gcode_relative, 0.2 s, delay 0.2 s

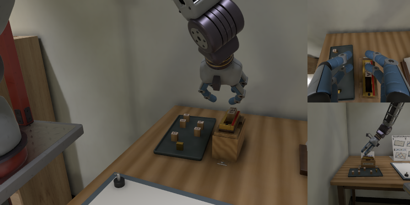R 754 340 923, 6 67 -74, 99 -13 -5, 30, tips 18 -23 146, 18 23 147, -18 23 147, -18 -23 147. Base. Camera 776 -327 1148, -29 89 -35, 96 29 -6

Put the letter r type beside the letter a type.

G91 G1 X-31.2 Y28.8 Z-11.5 A-0.1 B-0.6 C0.8 S30.3
